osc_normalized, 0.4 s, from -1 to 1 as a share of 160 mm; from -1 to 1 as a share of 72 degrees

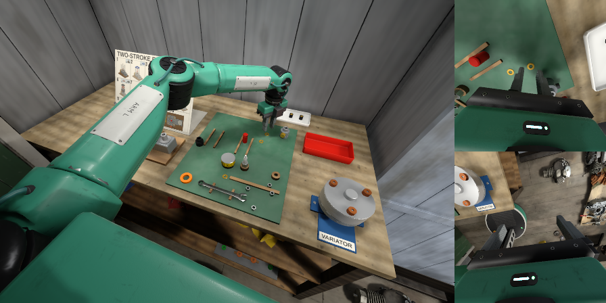R 397 -424 253, 0 0 -100, 0 -100 0, 110. L 761 95 55, 0 0 -100, 77 -63 0, 27. Base. Head 22 46. Camera 130 28 548, 64 26 -73, 37 -93 0

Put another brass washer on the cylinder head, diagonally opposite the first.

[0.000, 0.000, 0.000, 0.000, 0.000, 0.000, -1.00, 0.001, 0.011, -0.001, 0.000, 0.000, 0.000, 0.51, 0.000, 0.000, 0.000, 0.000, 0.000]
